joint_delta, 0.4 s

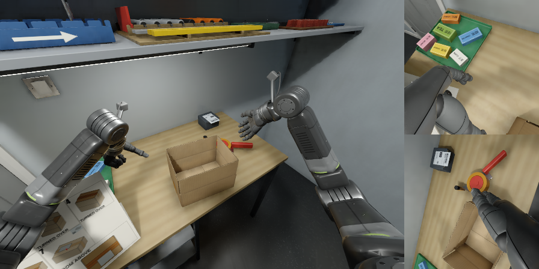R joints 40 42 -9 113 61 -95 124, 508 -240 344, 42 82 -38, 42 -55 -72, 30, tips 55 104 74, 27 144 97, 4 153 102, -18 145 97, -40 122 85. L joints 60 24 -48 100 37 -115 124, 525 133 238, 19 -42 -89, -34 -87 34, 96, tips 15 13 123, 24 -104 125, 6 -107 125, -10 -40 66, -21 -39 60. Torso joints 382. Base. Head -15 38. Camera 76 -22 666, 76 -20 -62, -25 -97 0

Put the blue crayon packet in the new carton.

R500500500501500500500499t500500500i500500500m500500500r500499500l500499501 L500500500501500500500500t500500501i500498499m500500500r500500500l501500500 B508515485 E500500
